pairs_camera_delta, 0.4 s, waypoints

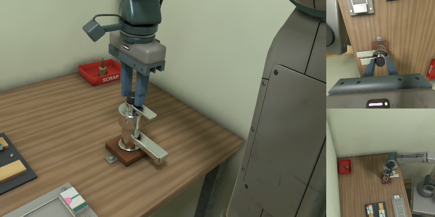R -61 -28 583, -12 82 55, -68 -47 55, 33. Camera 452, 12 -83 -54

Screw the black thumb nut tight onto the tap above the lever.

position x=+0 y=+0 z=+0 rotation rx=+5.2 ry=-34.9 rz=-23.2
